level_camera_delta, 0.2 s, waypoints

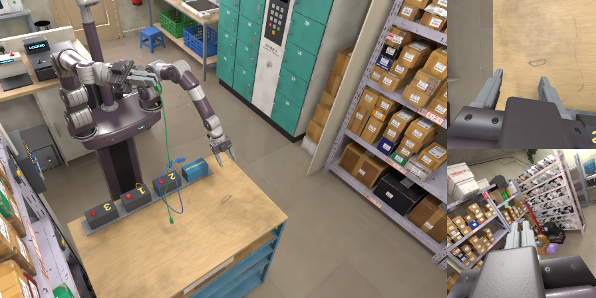R -188 497 794, 95 -11 -28, -23 32 -92, 7. L 79 1102 1043, 38 89 -24, -86 25 -45, 64. Base. Camera 1358, 4 70 71, 100 -5 0

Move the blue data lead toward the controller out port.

R499499501500500500493 L467499456492514491500 B500500500
